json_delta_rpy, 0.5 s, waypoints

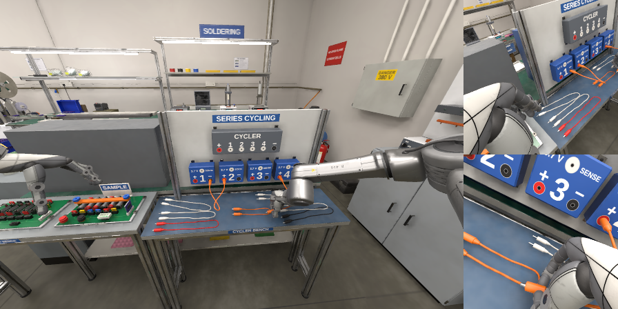R 649 -234 795, 0 16 -99, 99 -10 -1, 0, tips 18 41 121, 19 63 122, 7 47 74, -11 44 66. L 513 400 1060, -12 -32 -94, -94 34 1, 104, tips 9 10 133, 25 -112 135, 6 -113 135, -11 -113 131. Base. Camera 146 -6 1341, 90 -7 -44, -8 -100 0

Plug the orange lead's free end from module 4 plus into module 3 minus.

{"right": {"position": {"x": -6.0, "y": 1.3, "z": 34.9}, "rotation": {"roll": 4.8, "pitch": -0.7, "yaw": -20.9}, "thumb": {"thumb_x": 3.3, "thumb_y": 28.1, "thumb_z": -14.9}, "index": {"index_x": 6.5, "index_y": -27.2, "index_z": -18.5}, "middle": {"middle_x": 0.0, "middle_y": 0.0, "middle_z": -5.0}, "ring": {"ring_x": 0.0, "ring_y": 1.7, "ring_z": -4.8}}, "left": {"position": {"x": 0.1, "y": 0.1, "z": -0.4}}, "base": {"forward": 0.1, "left": 0.0, "turn_left": 0.0}}
